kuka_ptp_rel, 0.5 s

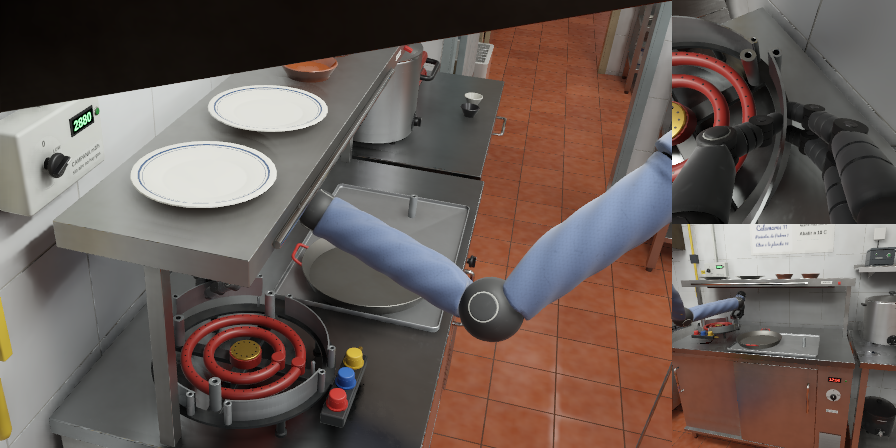R joints 43 -4 54 75 -37 -86 51, 999 -494 122, 58 26 -77, 46 -89 5, 0, tips 0 -10 175, 15 8 177, -15 8 177. Torso joints 938. Base. Camera 944 821 1070, -14 -85 -51, -99 13 5

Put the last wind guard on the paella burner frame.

PTP_REL {A1 0.47, A2 0.09, A3 0.44, A4 -0.77, A5 0.13, A6 -0.91, A7 -0.08}
